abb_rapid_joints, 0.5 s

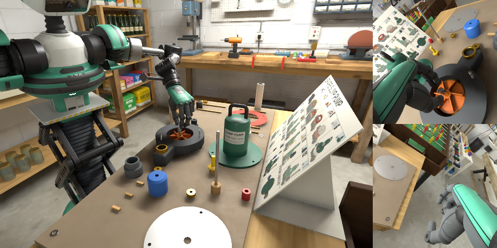R joints 100 72 -66 99 81 -82 21, 537 -355 1125, -1 0 -100, 100 8 -1, 25, tips 16 19 106, 17 75 107, 6 43 74, -10 40 66, -21 39 60. L joints 67 70 -68 128 48 -58 51, 484 182 919, 8 -7 -99, -97 24 -10, 26, tips 15 -26 124, 24 -67 126, 7 -67 125, -10 -40 66, -22 -39 60. Torso joints 241. Base. Camera 973 -326 1254, -60 67 -43, 75 66 -3
T_ROB_R: MoveAbsJ [100.0,72.0,-66.2,98.6,81.4,-81.8,21.2], vmax, fine, tool0;
T_ROB_R: g_MoveTo 25.0;
T_ROB_R: Set_thumb [16.5,19.1,106.2];
T_ROB_R: Set_index [16.6,74.8,107.4];
T_ROB_R: Set_middle [6.3,43.4,74.1];
T_ROB_R: Set_ring [-9.9,40.1,66.0];
T_ROB_R: Set_little [-21.0,39.0,59.6];
T_ROB_L: MoveAbsJ [66.9,70.4,-68.0,127.6,48.5,-58.3,50.6], vmax, fine, tool0;
T_ROB_L: g_MoveTo 25.8;
T_ROB_L: Set_thumb [15.0,-26.4,124.3];
T_ROB_L: Set_index [23.6,-67.3,125.6];
T_ROB_L: Set_middle [6.7,-67.2,125.0];
T_ROB_L: Set_ring [-9.8,-40.2,66.0];
T_ROB_L: Set_little [-21.6,-39.3,59.7];
Set_torso [240.6];
Set_base [0.0,0.0,0.0];

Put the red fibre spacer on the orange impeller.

T_ROB_R: g_MoveTo 25.2;
T_ROB_R: Set_thumb [16.3,19.9,106.4];
T_ROB_R: Set_index [16.8,74.4,107.9];
T_ROB_R: Set_middle [6.3,43.4,74.2];
T_ROB_R: Set_ring [-9.9,39.9,65.5];
T_ROB_R: Set_little [-20.6,39.0,59.6];
T_ROB_L: MoveAbsJ [67.0,74.3,-65.5,117.0,58.6,-52.0,37.7], vmax, fine, tool0;
T_ROB_L: g_MoveTo 26.0;
T_ROB_L: Set_thumb [15.2,-26.5,124.3];
T_ROB_L: Set_index [23.6,-67.2,125.6];
T_ROB_L: Set_middle [6.7,-67.0,124.9];
T_ROB_L: Set_little [-21.4,-39.0,59.8];
